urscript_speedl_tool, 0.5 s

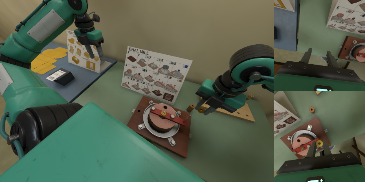R 265 330 182, 1 100 0, 72 0 -69, 25. L -207 247 439, 0 100 0, 91 0 -40, 53. Base. Camera 547, 0 76 64, 100 0 0

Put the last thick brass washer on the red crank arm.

speedl(in_tool([-0.057, -0.027, -0.006, 0.00, 0.00, 0.00]), a=5) # right
rq_move(255) # right
speedl(in_tool([0.000, 0.000, 0.000, 0.00, 0.00, 0.00]), a=5) # left
rq_move(131) # left
set_base([0.000, 0.000, 0.000])
